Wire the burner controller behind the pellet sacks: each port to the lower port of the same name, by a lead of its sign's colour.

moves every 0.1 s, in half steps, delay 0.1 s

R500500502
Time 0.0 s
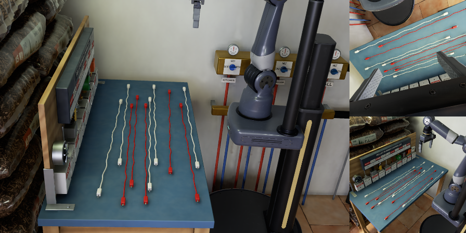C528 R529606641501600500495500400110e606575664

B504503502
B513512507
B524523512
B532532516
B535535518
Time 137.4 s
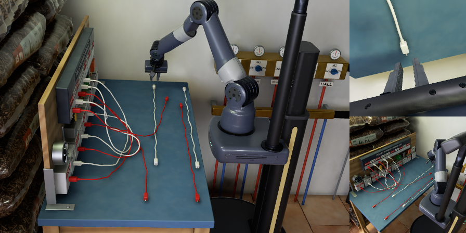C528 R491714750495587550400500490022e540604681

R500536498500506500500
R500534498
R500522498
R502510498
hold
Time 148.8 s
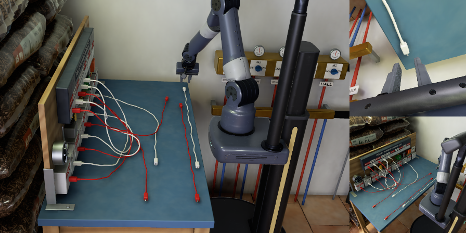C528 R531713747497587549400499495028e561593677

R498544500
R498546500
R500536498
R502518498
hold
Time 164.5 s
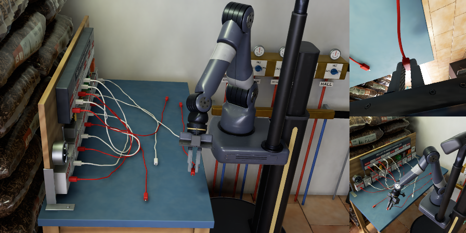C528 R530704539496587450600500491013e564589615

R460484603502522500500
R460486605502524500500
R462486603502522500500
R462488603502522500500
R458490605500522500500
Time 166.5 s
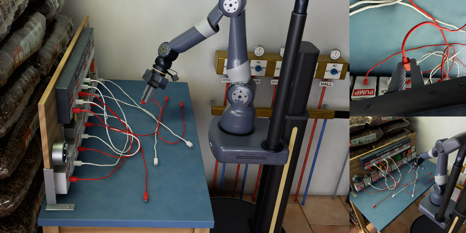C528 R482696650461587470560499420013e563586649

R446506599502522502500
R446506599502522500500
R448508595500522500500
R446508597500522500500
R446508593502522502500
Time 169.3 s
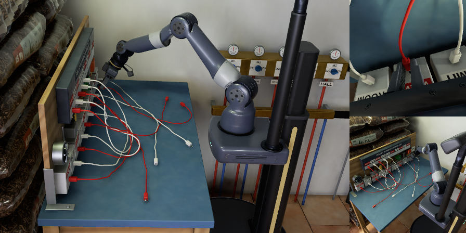C528 R427712712450587497504499400013e521619678

R486498498
R486498498
R486496498
R482496500500500504500
R478496501
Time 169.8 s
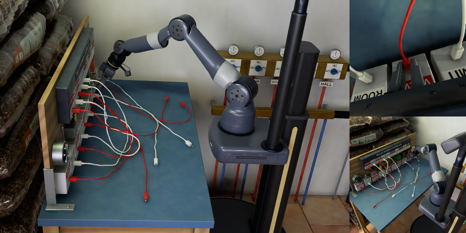C528 R424712712451587497504498400013e519621678

R474496501502500508500
R474496501
R474496501500502508500
R476496501
R486498500502502506500
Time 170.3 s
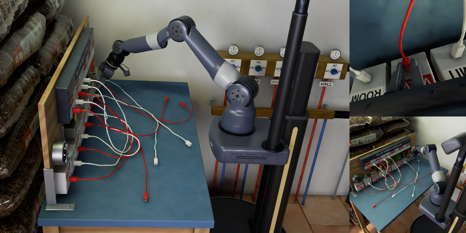C528 R423712712451587497504498400013e518622678

R494498500502502504500
R500498500500500502500
R502498500500500502500
R504500500
hold
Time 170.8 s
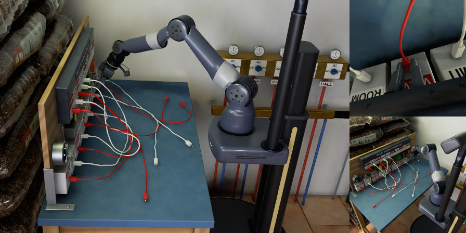C528 R423712712451587497504499400013e519621678

hold
R502498500500500498515
hold
R502498500
hold
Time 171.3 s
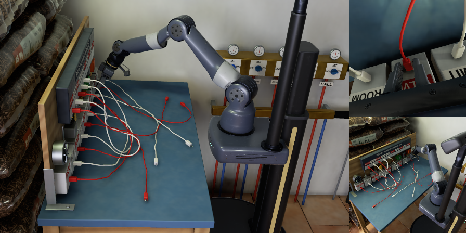C528 R423712712451587497504499400027e519621678

R516486500500504502500
R540466501500512502500
R566454502500520500500
R586456504500530500500
R592466504500536500500
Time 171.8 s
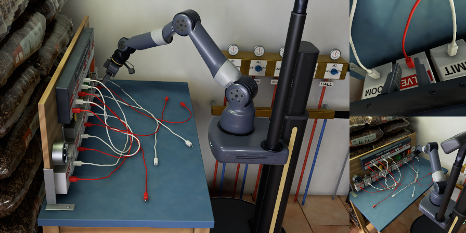C528 R431706712450587501495499400028e525613676

R592472506500538500500
R588480506500538500500
R588482504500538500500
R584484504500538498500
R584486504500538498500
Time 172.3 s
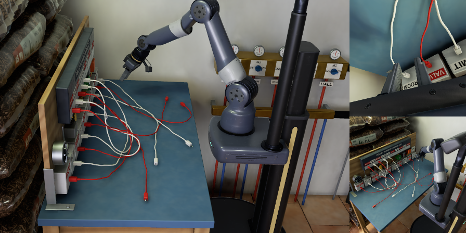C528 R456699714453586519461499408028e542597668

R584488504500538500500
R584490504500538500500
R584490504500538500500
R586490502500540500500
R584492500500540500500
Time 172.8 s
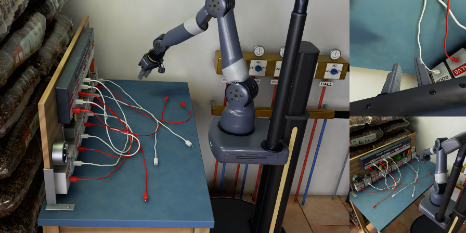C528 R479696715463586534431499428028e555589661

R584494500500538498500
R584496496498538498500
R586500492498538500500
R586508488500540500500
R584518484500540498500
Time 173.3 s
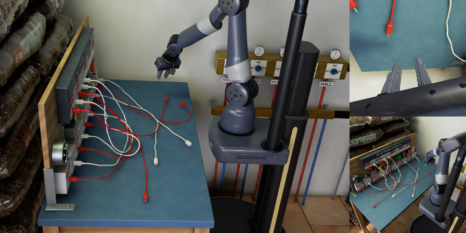C528 R502695714478587545410499457028e567585654

R580532482500540498500
R572550484500538500500
R556564487500532500500
R534568491500522500500
R518552496500512500500
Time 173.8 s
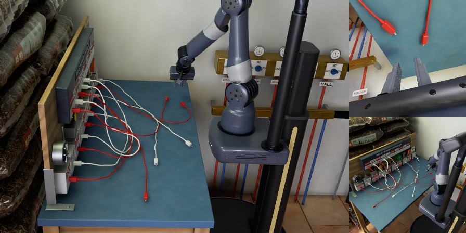C528 R523705710495587550400500491028e566585654

R506524498
hold
hold
hold
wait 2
R498500502
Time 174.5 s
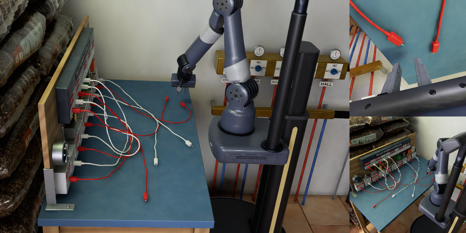C528 R525712709498587550400500496028e561587658

R498500504
hold
hold
hold
R502500492500492498500
R504500486500482496500
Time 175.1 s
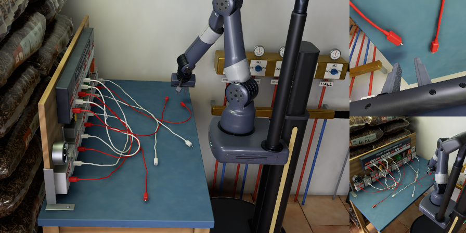C528 R525712710498587550400500496028e560587658

R504498484502476494500
R504498484502474494500
R504498482502474494500
R504500482500476494500
R504500482500476494500
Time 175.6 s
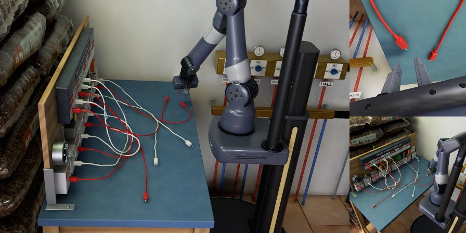C528 R526712705491586550404506473028e563586656

R504498484502476494500
R504498486502478494500
R504500488500484496500
R502500494500490498500
hold
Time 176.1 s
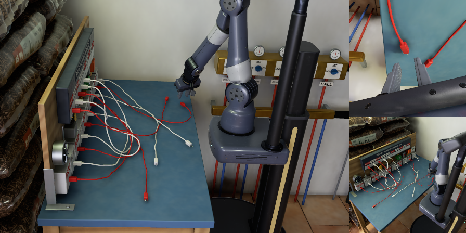C528 R527712701486587548411510455028e567585653

R500500500
hold
R500502500500500500494
R502522504500496500500
R504542504500492500500
R504548502
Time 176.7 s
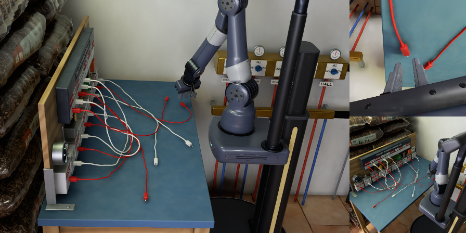C528 R527715701484586548413511452022e565586655

R502540500
R502522502
R502508500
hold
R500498500500498500478
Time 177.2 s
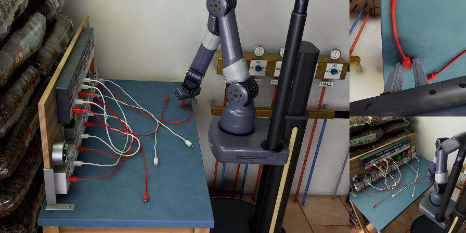C528 R527722701484587547413511451022e555590662

hold
hold
R500500500
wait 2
R498468498504498504500
R496434494508494508500
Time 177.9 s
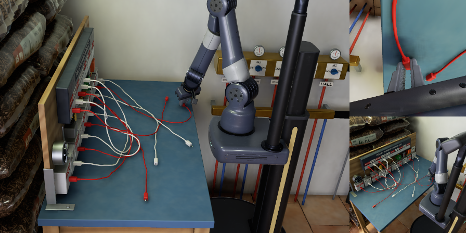C528 R527722701483586547414511450013e555590662

R498412490516490512500
R496406488522486515500
R496410488524484517500
R496414488526482519500
R496418488526482519500
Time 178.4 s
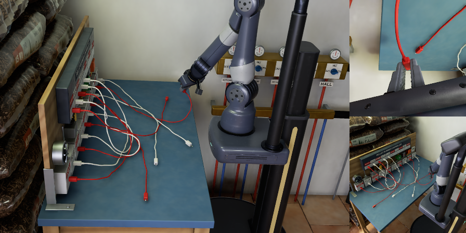C528 R526700699468575558418509443013e582583644

R494424486524482519500
R485424478523480521500
R473422469521478522500
R455426455514476518500
R439432445506474512500
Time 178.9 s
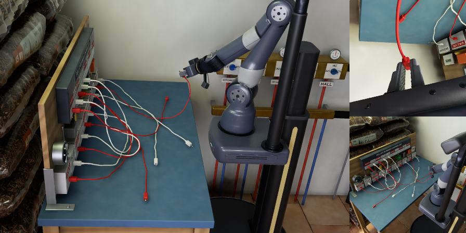C528 R523678693444552564428508431013e609587631

R427448440500476504500
R421462438496478498500
R414476436492478494500
R412484436488480490500
R412490436488482486500
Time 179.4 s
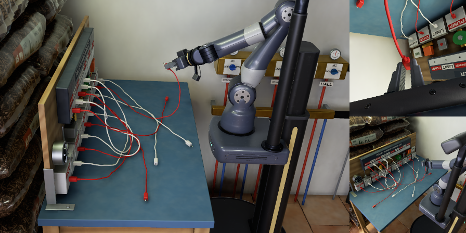C528 R503665676430550550445506417013e613588639

R412492436488480484500
R411494438488480484500
R413492442490480484500
R413492446490478482500
R411490450490478482500
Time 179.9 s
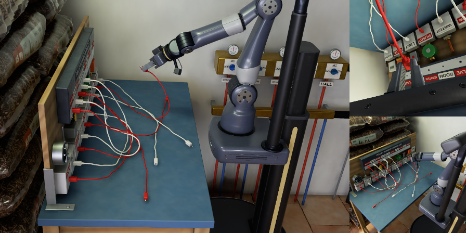C528 R478663659431565531461503408013e593583643

R407488460490474480500
R409488470492472480500
R407490472494470480500
R409494470496470480500
R409500466496472482500
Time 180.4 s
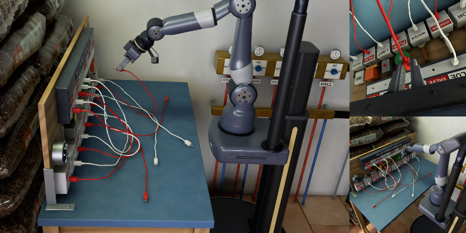C528 R453660648440580509485500401013e568584643

R413508464498476484500
R427514474500484490500
R446516487500492496500
R472510497
R492502500
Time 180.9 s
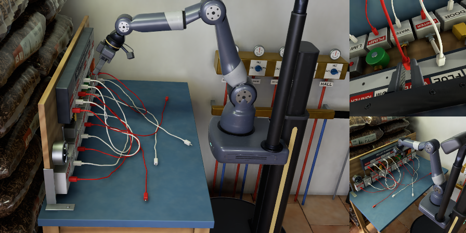C528 R431663640451587498504499400013e543592642

hold
hold
hold
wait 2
R504498502
hold
